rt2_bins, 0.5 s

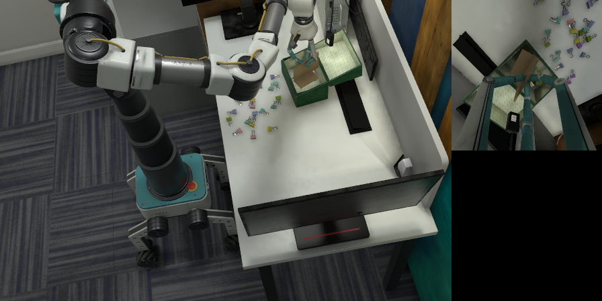R 597 65 144, 1 -1 -100, -41 91 -1, 0, tips 0 -8 199, 4 3 199, -4 3 199. Camera 381 -1094 1525, -6 53 -84, 98 -12 -15

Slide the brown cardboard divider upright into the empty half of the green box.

0 129 126 90 128 127 92 244 128 128 128 128 128 128 128 128 128
